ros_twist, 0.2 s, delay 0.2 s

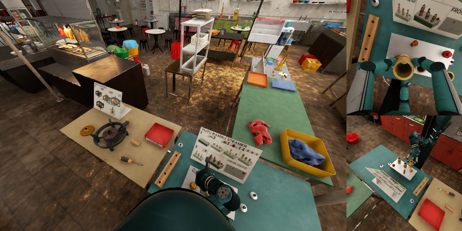R 314 -144 260, 31 -6 -95, -61 -77 -16, 37, tips 0 -28 152, 22 13 152, -24 14 152. Base. Camera 110 5 970, 69 4 -72, 6 -100 0

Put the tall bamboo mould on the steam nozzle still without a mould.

twist: {linear: {x: -0.006, y: 0.021, z: -0.053}, angular: {x: -0.02, y: -0.05, z: 0.08}}
gripper: {position: 0.023}
thumb: {thumb_x: 0.000, thumb_y: 0.000, thumb_z: 0.000}
index: {index_x: 0.000, index_y: 0.000, index_z: 0.000}
middle: {middle_x: 0.000, middle_y: 0.000, middle_z: 0.000}
cmd_vel: {linear: {x: 0.000, y: 0.000}, angular: {z: 0.00}}
